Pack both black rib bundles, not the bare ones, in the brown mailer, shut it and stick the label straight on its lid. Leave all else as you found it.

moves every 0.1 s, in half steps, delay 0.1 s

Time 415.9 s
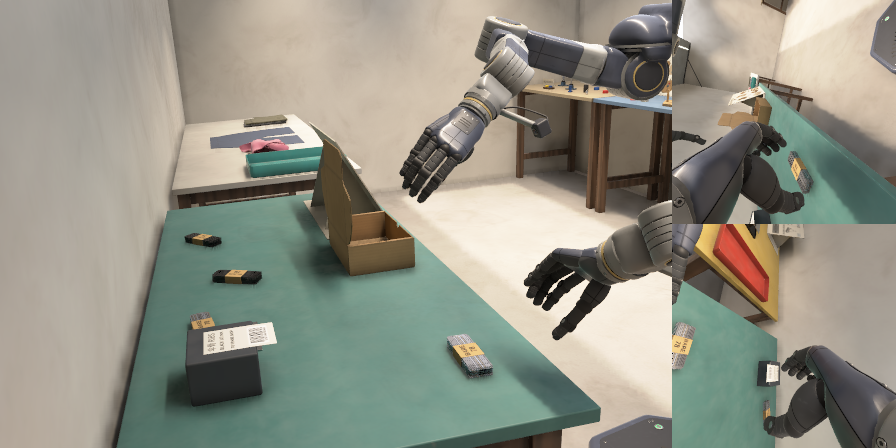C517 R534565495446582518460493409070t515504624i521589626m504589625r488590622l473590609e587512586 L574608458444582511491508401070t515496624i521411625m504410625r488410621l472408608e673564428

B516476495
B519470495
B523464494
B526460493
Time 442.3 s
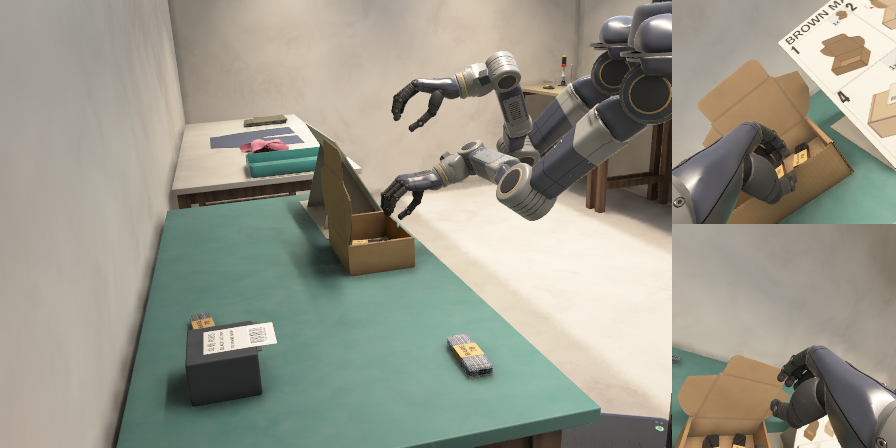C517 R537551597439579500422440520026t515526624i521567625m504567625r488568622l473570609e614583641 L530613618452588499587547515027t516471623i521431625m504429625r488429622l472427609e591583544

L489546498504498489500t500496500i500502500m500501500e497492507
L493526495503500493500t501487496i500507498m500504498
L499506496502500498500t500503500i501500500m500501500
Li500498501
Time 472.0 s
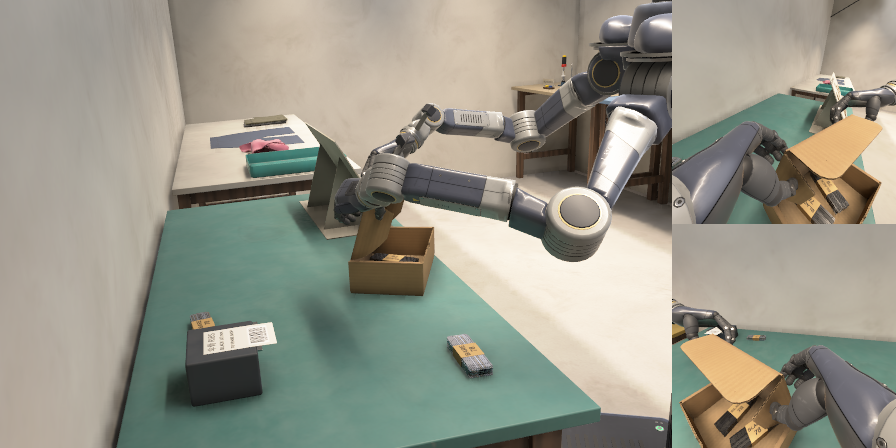C517 R525590599485576437404473490033t515523624i521571626m504571626r487571621l473573609e631579662 L513590549521571567580527446033t515477624i521429626m504429625r488428621l473427610e593583470

R541524491500496539500 L539524491518502535500
R539530491499496539500 L537528492518504535500
R535534492499494539500t501501500i500499499l500499500 L535532492520506534500t501501500i499500499l500499500
R531536493499492539500t500501500i500498499 L531534491522506534500i499501499
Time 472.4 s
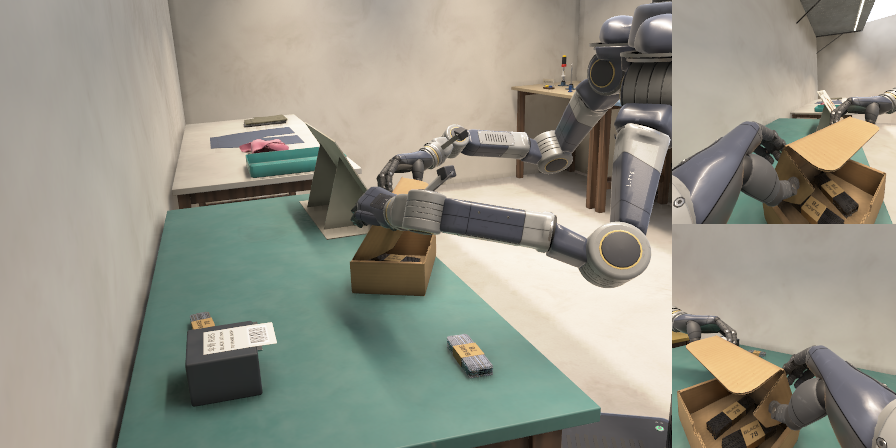C517 R532595597467570437415449488033t516523624i521572626m504571626r487571621l473573609e643591656 L519595547505566575569552450033t516477624i521428626m504429625r488428621l473427610e605593475

R528536496498490535500t500501500l500500499 L527536492519508531500t501500500l500500499
R524534499502482520500t500499500l500501500 L523532491504518520500t500499500i500502500e497500503
R521528502511474502500t500499500i500499500m500501500r500501500 L518528490489528507500t500501500i500501500m500499500r500499500l500499500e466476475
R517524502513470495500t500498500 L512524491484530502500
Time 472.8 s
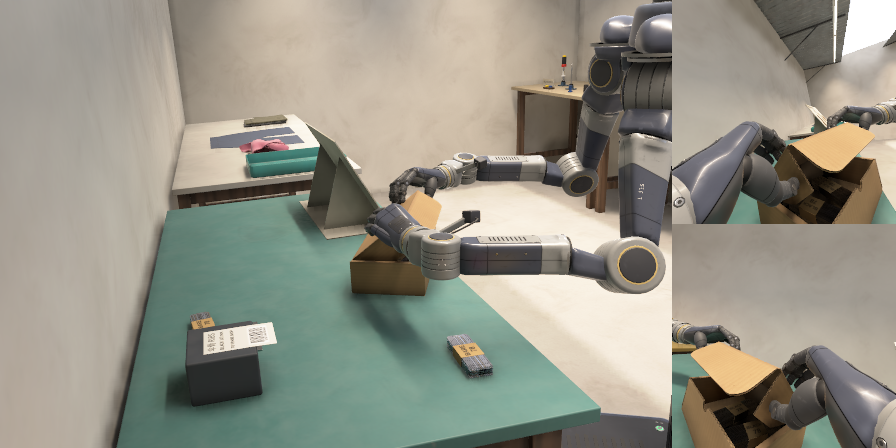C517 R537602596457560433431430482033t516524624i521572625m504571626r487571621l473573609e652601642 L525602545498557582552570452034t516478624i521428625m504429625r488428621l473427609e612599481

R515524503513472495500t500498500r500501500l500501500 L511522493484526503500t500501500i500501500m500499500
R513520503513478495500r500501500 L511518493486520503500
R511514504509484496500 L509514494490516500500
R509508502506492499500m501500499 L505508497494508501500
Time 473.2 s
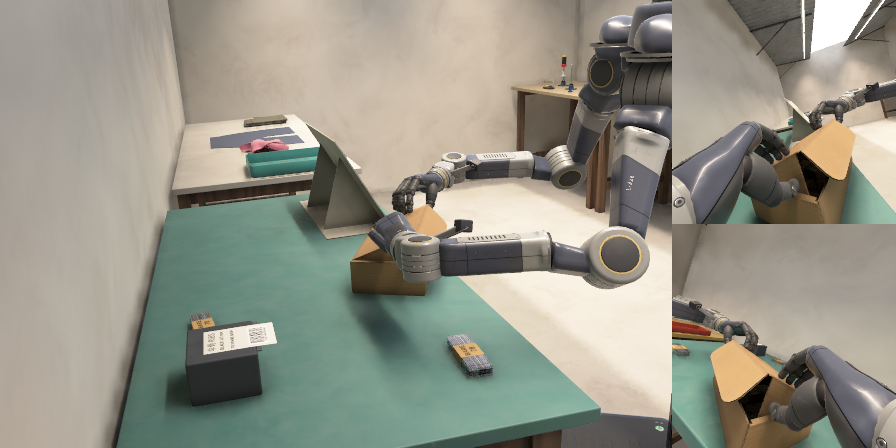C517 R541607597472568433434436462037t515521624i521573626m504573626r487573621l473575609e647597648 L527607543512566574540565436036t515479624i521428625m504427626r488428621l473425609e604594477

R503498505 L501498494496502501500i500499500r500499500l500499500
R503478532501504494500i500499499e499484525 L490480474497496495500
R502454557503510487500t500497500i500502499m500502500r500503500l500503500e502470545 L471466453494492491500t500504500i500495500m500497499r500496500l500496500
R500426545510522481500i500503499e504458556 L446474453483490489500t500509500i500491500m500490499r500490500l500491500
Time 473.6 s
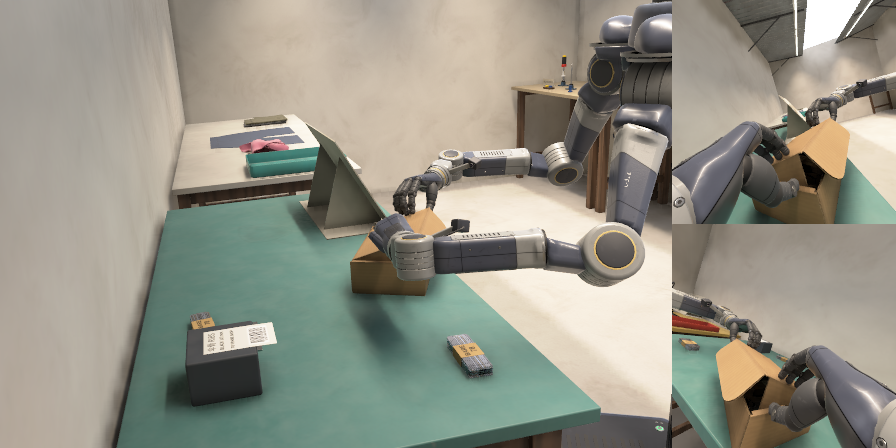C517 R542607600476571434433438458037t515521624i521572625m504573625r487573621l473575609e646595651 L527607540515568571539562432037t515479624i521427625m504427626r488427621l473425609e602592475

R496406517516532480500t500496500i500506500m500504500r500505500l500505500e499442568 L429494469473488488500t500504500i500496500m500496500r500496500l500497500
R495410489518536482500t500495500i500507501m500506500r500505500l500505500e485438561 L428514489469490490500t500509500i500491500m500491500r500491500l500491500
R497422468519536483500i500505501e464456531 L435526504470490494500t500515500i500486500m500486500r500486500l500486497
R494430456519536485500e440476499 L442532515470492496500t500503500i500499500m500498500r500498500l500494499
